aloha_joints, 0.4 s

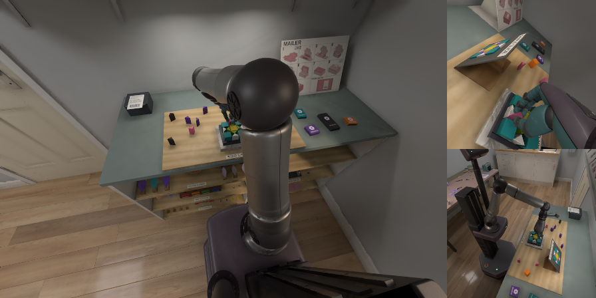R joints -18 23 -6 91 -31 77 114, 518 3 924, 0 5 -100, -3 -100 -5, 3, tips 15 36 124, 24 54 125, 6 56 125, -10 42 56, -22 42 51. Torso joints 543. Base. Head -12 54. Camera 13 140 1418, 57 -12 -81, -20 -98 0
[-0.317, 0.404, -0.112, 1.587, -0.545, 1.348, 1.988, 0.03, 0.015, 0.036, 0.124, 0.024, 0.054, 0.125, 0.006, 0.056, 0.125, -0.010, 0.042, 0.056, -0.022, 0.042, 0.051, 0.543, 0.000, 0.000, 0.000, -0.204, 0.949]

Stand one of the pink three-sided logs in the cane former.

[-0.354, 0.434, -0.118, 1.596, -0.592, 1.357, 2.046, 0.00, 0.016, 0.051, 0.119, 0.022, 0.046, 0.122, 0.006, 0.048, 0.122, -0.010, 0.042, 0.056, -0.022, 0.042, 0.051, 0.543, 0.000, 0.000, 0.000, -0.205, 0.949]
